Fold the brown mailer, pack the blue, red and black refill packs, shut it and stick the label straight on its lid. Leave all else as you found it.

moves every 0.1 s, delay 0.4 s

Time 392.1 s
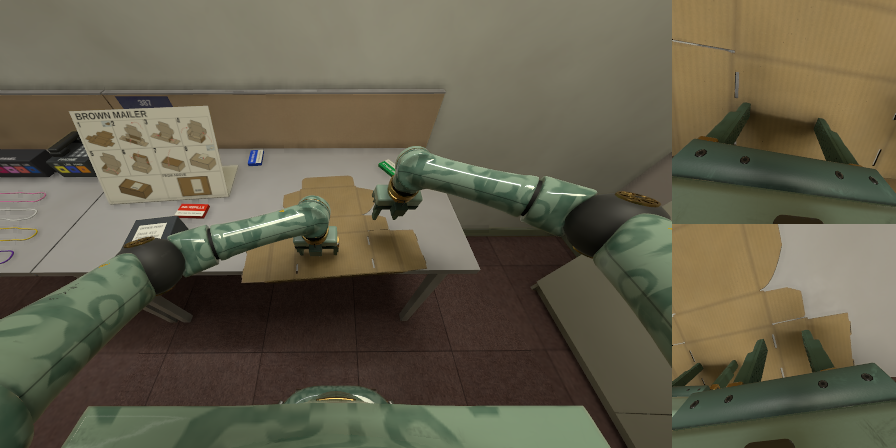C551 R540628361490598519599509509050e597562301 L492648341500598518600500502090e430582296 E500552

R501526503
R501521500
R501517500
R500510501
hold
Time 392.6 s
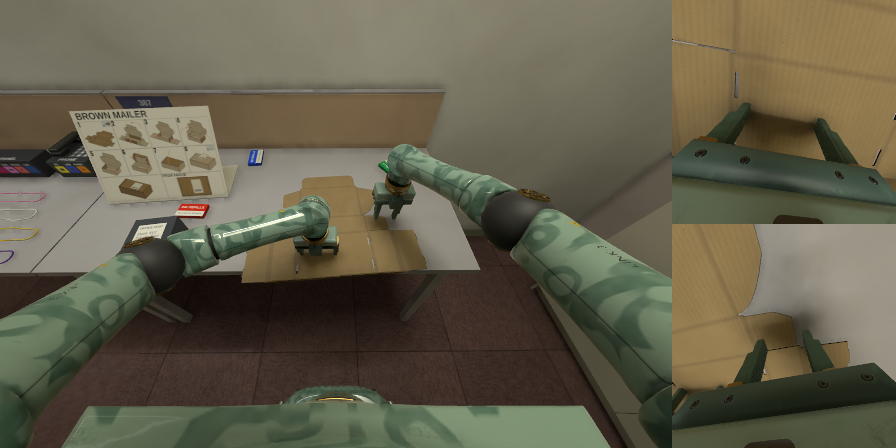C551 R544643371493600499599508508050e571566306 L492648341500598518600500502090e430582296 E500552

hold
R496503501
R492502502500499501500e486498500
R488501501e484498499
R487500501e490499499
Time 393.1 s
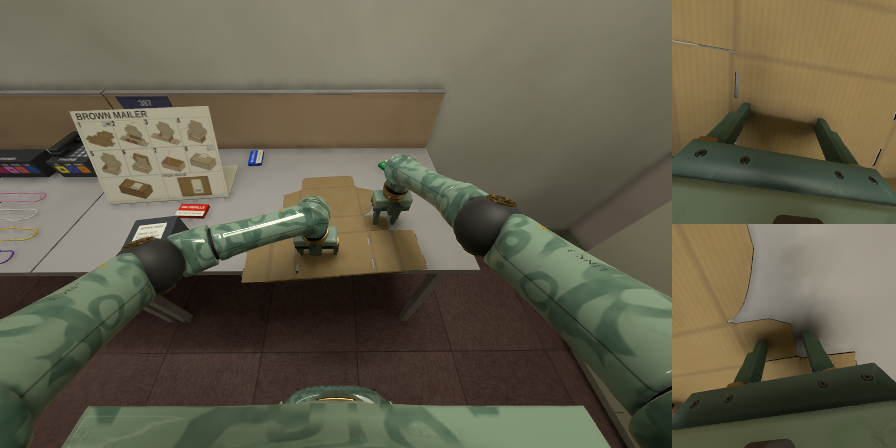C551 R544649371494600499599506508050e563568306 L492648342500598518600500501089e430582296 E500552

R494496500e511500501
R494489500e523498503
R492483500e524496503
R489480500e518494503
R485480500e512493503
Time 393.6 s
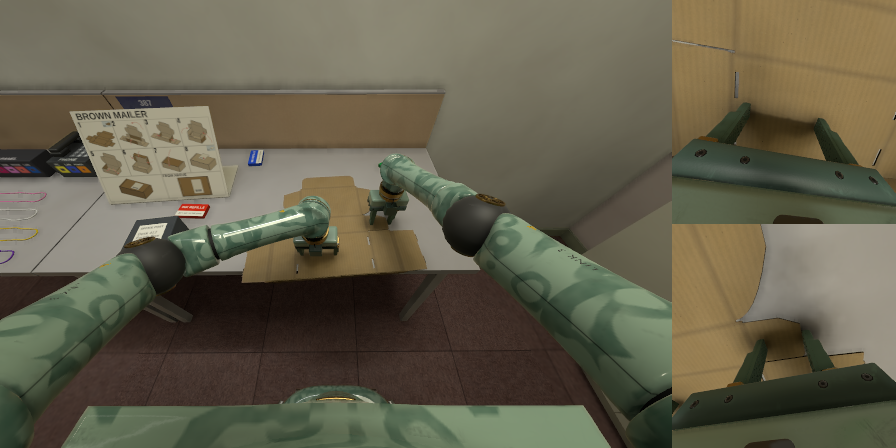C551 R542649371494600499599506509050e558568306 L492648341500598518600500501089e430583296 E500552

R484482500
R494489500
R506498501
R516510502
R517519502
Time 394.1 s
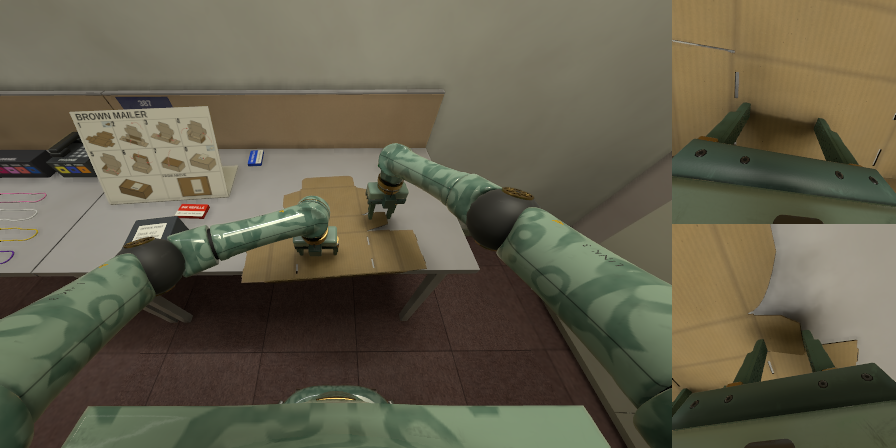C551 R539640371495600499599506508050e567565307 L491648341500598518600500501089e430583296 E500552

R510525502
R502524502
R499515501500500500500
hold
R500501501
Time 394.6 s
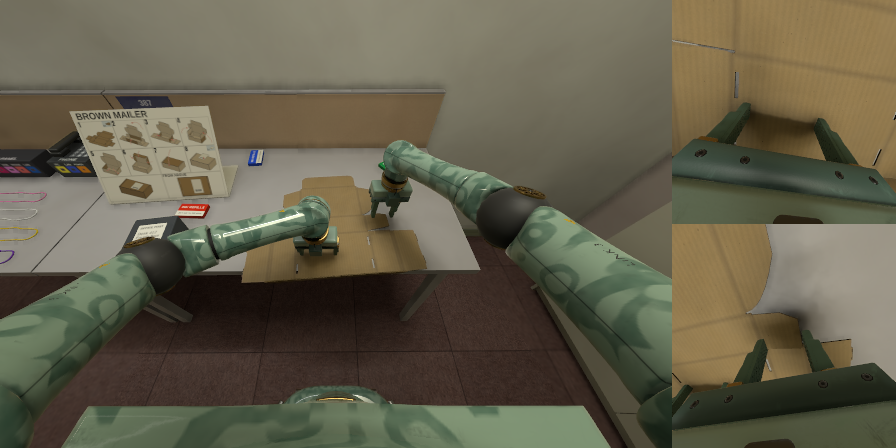C551 R542641371493600499599507509050e570565307 L492648341500598518600500501089e430582296 E500552

hold
hold
hold
R501501498500501500500 L498514492499506500500
R502501494500502500500 L498514487499509500500
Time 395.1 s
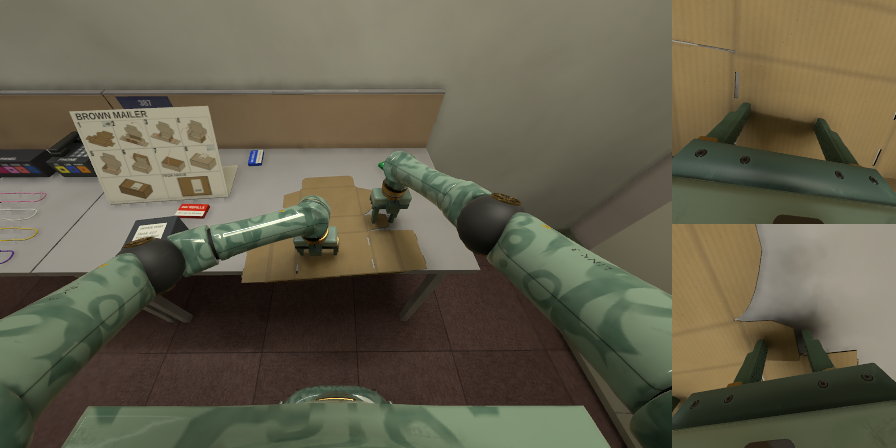C551 R543647371493600499599507509050e564568306 L492648341500598518600500501089e430582296 E500552

R503501492500502500500 L498514485499509501500
R503500491500503500500 L499514486498507501500
R502500491
R503500491499503500500
R502501491499503500500 L498514493
R502501492
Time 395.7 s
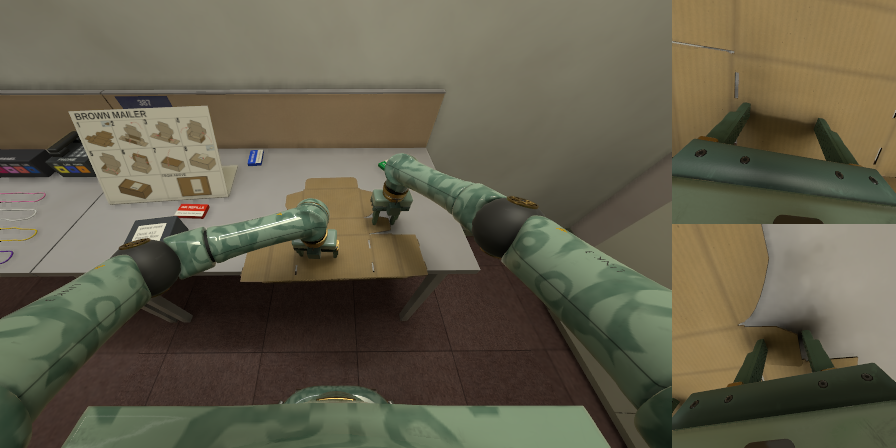C551 R544647369493600500600507507050e571569305 L492648339501598520600500495090e428583294 E500552

R501500495500501501500
R501500498
hold
hold
R493494502 L498514495
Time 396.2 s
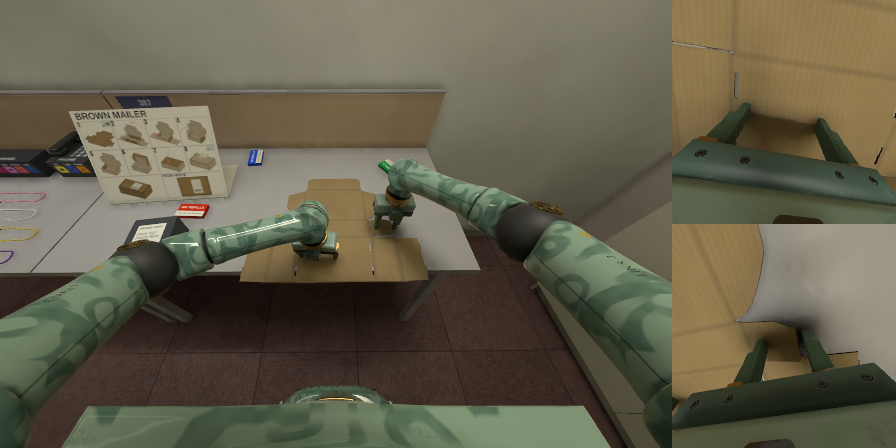C551 R545647364493600500600507502050e580570303 L492648338502598519600500492090e428583294 E500552

R487489503 L498514497
R484484503
R483482502500500500500
R478484502499500500500
R475487503498500500500 L499514497
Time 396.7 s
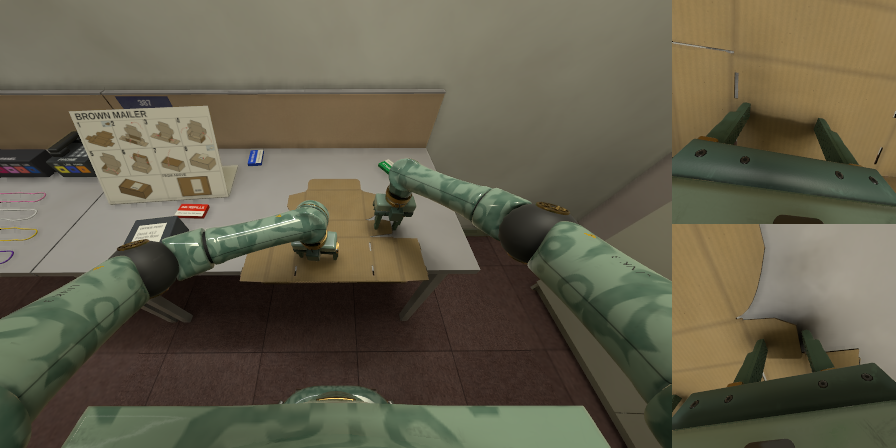C551 R543646364492600500600508502050e581570304 L492648338502598519600500492090e428583294 E500552

R475493507496499498500
R478497510494499496500
R484501507495500498500
hold
hold
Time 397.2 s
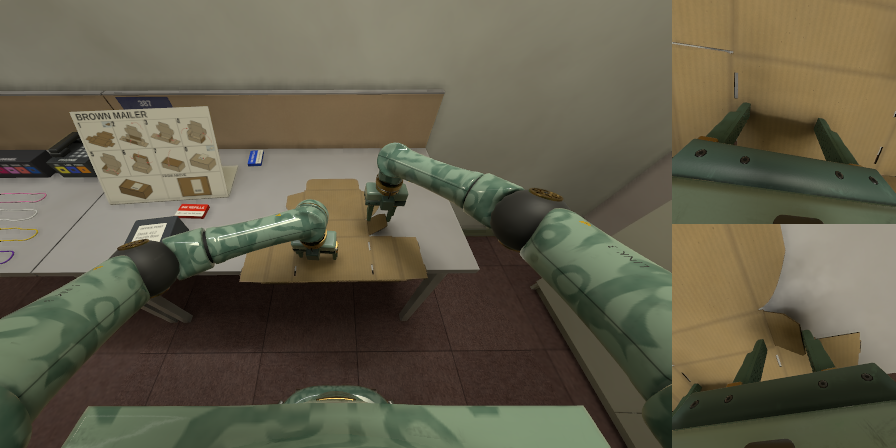C551 R537637366497600498600504501050e576565307 L491648339501598519600500493090e428583295 E500552

hold
R499502502500500500460
R499502502500500500460
R499501501500500500460
hold
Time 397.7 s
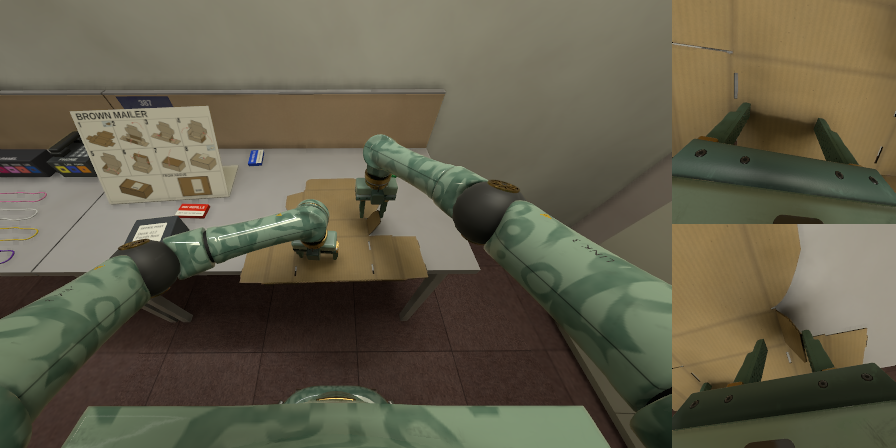C551 R532636367500600493600500501050e560563308 L492648338501598518600500494090e428583295 E500552

R502501501500500500500
hold
hold
hold
hold
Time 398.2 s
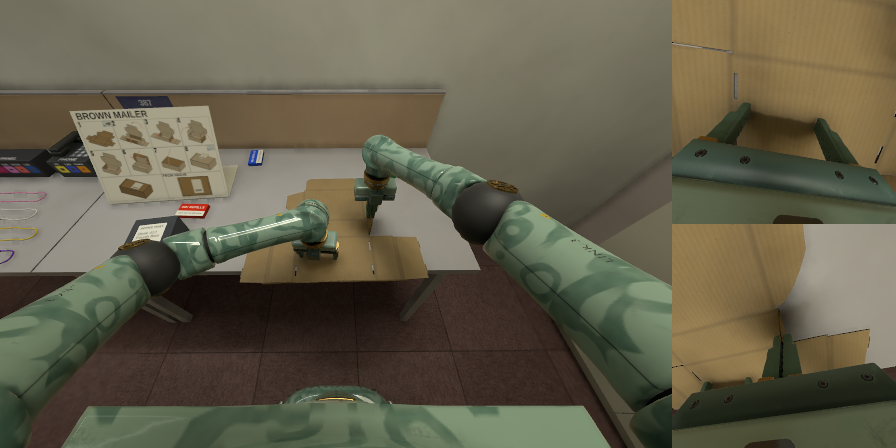C551 R532636367499600493600501502002e560563308 L492648338502598518600500493090e428583295 E500552

hold
R503499500506501498507
R503498498511501498500e546498498
R504497496515501499500
R504496494518501500507
R503495492521501499500
R503496490522501499500
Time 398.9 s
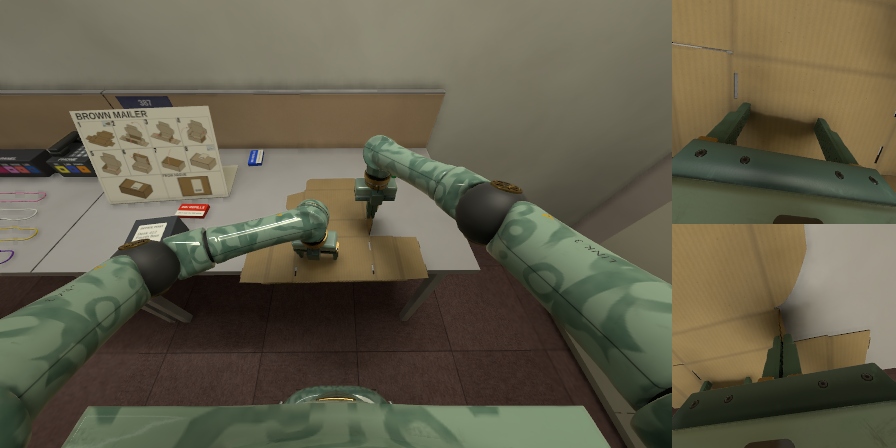C551 R532636367499600495600501503002e565563308 L492648338502598518600500493090e429583295 E500552

R503496490522501500500
R503497489521501500500
R502498489521501500500
R502499488520500499500
R501501485517500500500
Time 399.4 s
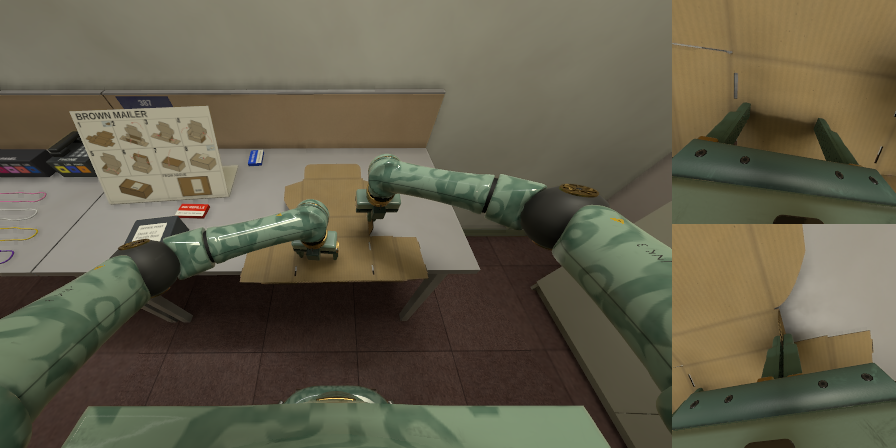C551 R532633362499596528600500502002e588562305 L492648338502598518600500493090e428583295 E500552

R501505478505500500500
R500509472492500499500
R498515470482499499500
R497520472476498500507
R498524476474498500500
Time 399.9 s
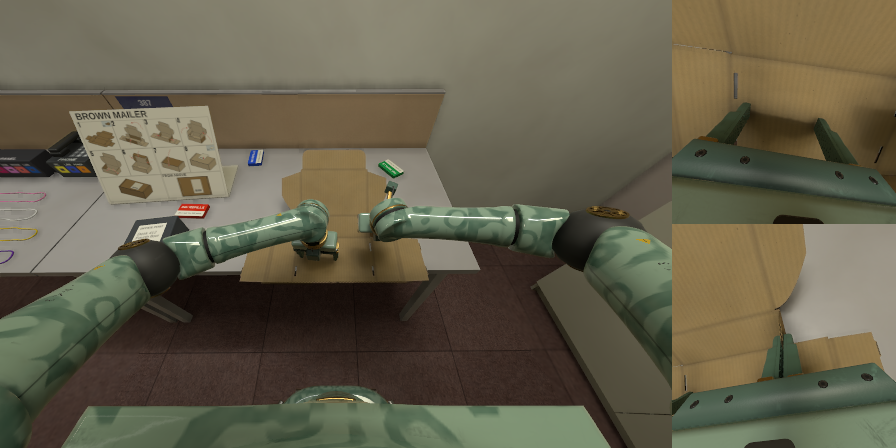C551 R532632355499579561600501501002e598568298 L492648338502598518600500491090e428583295 E500552

R498526482475498500500
R498528489480498500500
R498530496485498500500
R499531502e488508502
R499530507
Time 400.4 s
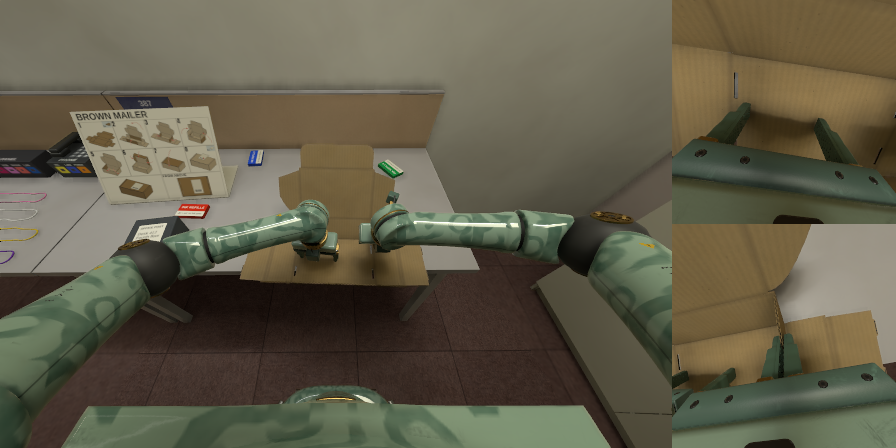C551 R533636345500589545600501500003e599568298 L492648338502598517599500488090e428583295 E500552

R500527507500499500500
R501525506503500500500
R502520505
hold
hold
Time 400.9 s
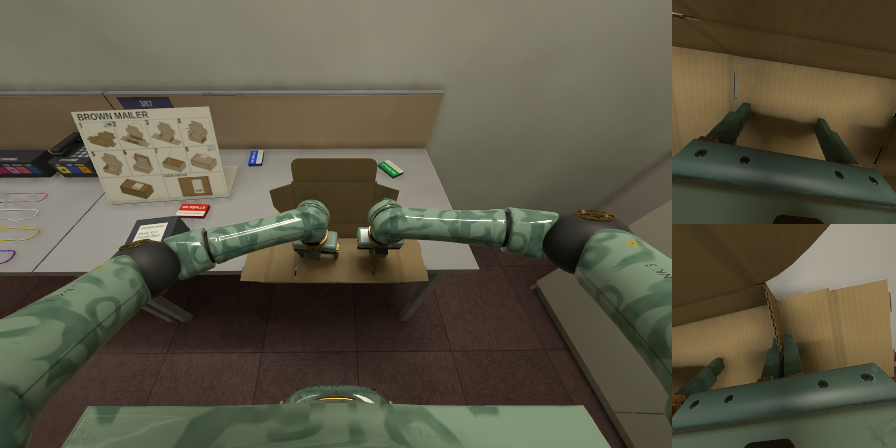C551 R532645342500596529600500501003e595569300 L492648339502598518600500491090e428583296 E500552

R503518502499500500509 L498497497498504501497
R503518499 L499477495498508503500
L501453496500511504497
R500501501500500500500 L500513502500497499500
L499536505499492497497
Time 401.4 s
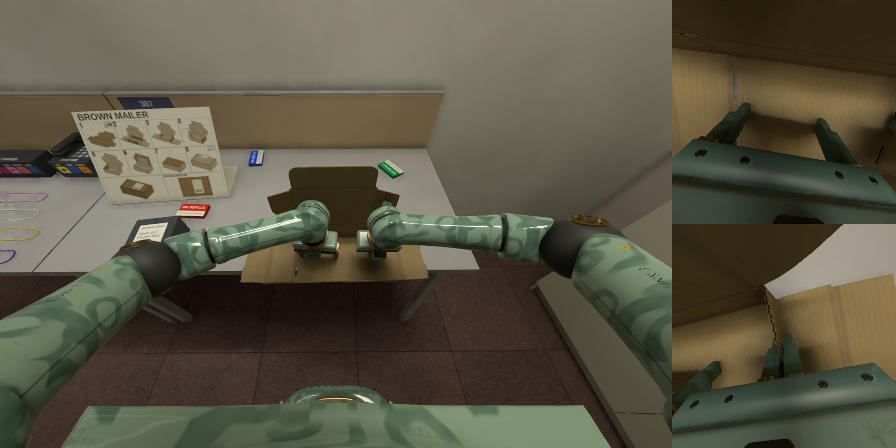C551 R532647343499594533600500501003e595571299 L492648339502598519600500492090e428583296 E500552

L498524501499496499500
L499500500500500500497
hold
L500500500500500500497
hold
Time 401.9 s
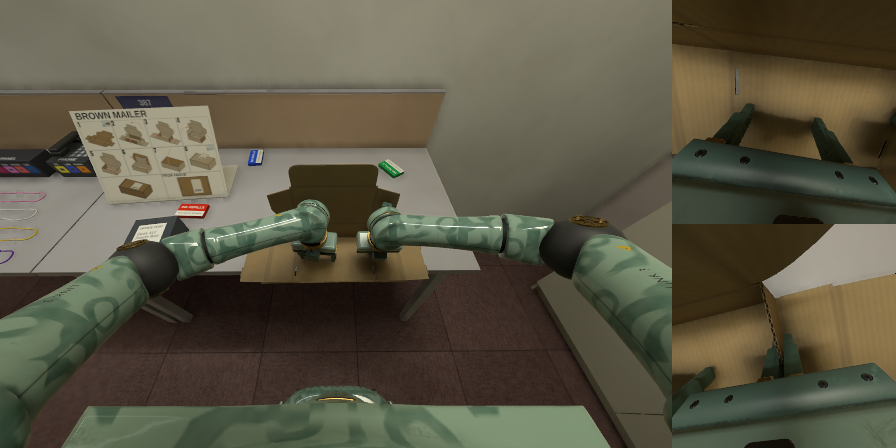C551 R532647342500595532600500501003e595571298 L492648337502599517600500490081e428583294 E500552

L500500500500500500497
hold
L500500500500500500497
hold
L500501499500500500497
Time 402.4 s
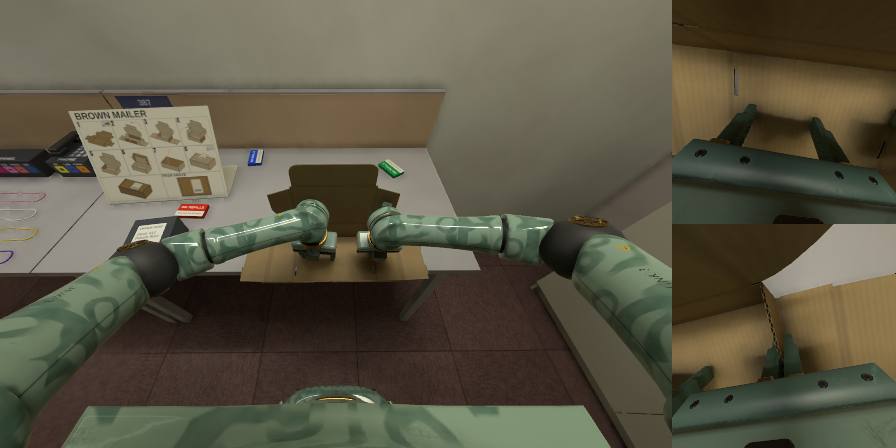C551 R532648342499595532600500501003e595571298 L492648337502598517600500490075e428583294 E500552

hold
L500500499500500500497
L500500500
L500500500500500500497
hold
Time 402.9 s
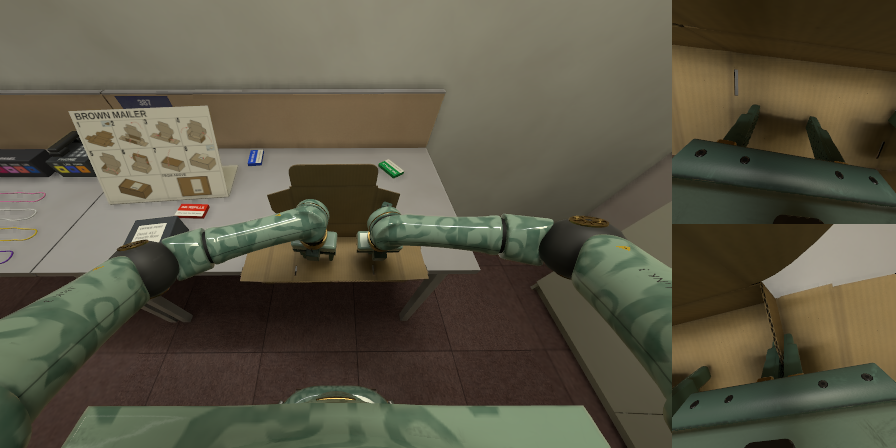C551 R532648342499595532600500501003e595571298 L492648337502599517600500490066e428583294 E500552

L500500500500500500497
hold
L500500500500500500497
hold
L500500499500500500497
